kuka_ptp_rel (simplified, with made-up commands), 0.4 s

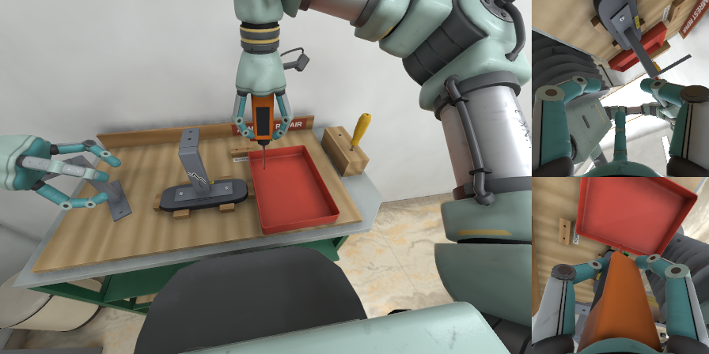R joints 113 20 -83 95 -113 129 40, 449 -52 1085, 1 -1 -100, -99 13 -1, 42, tips 0 -28 146, 28 16 146, -23 13 146. L joints 41 64 -9 113 -85 107 10, 376 253 1052, 1 -85 -53, 100 -3 7, 62, tips 0 39 141, 34 -19 141, -34 -19 141. Torso joints 283. Base. Head -8 48. Camera 104 -10 1317, 66 -10 -75, -15 -99 0

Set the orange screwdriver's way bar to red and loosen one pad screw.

R: PTP_REL {A1 0.57, A2 -13.04, A3 2.39, A4 -6.14, A5 0.51, A6 -0.28, A7 10.41}
R: GRIP(27.1)
R: SET_index({index_x -1.0, index_y 0.6, index_z 0.0})
L: PTP_REL {A1 0.07, A2 -0.04, A3 -0.04, A4 0.04, A5 -0.04, A6 -0.01, A7 0.08}
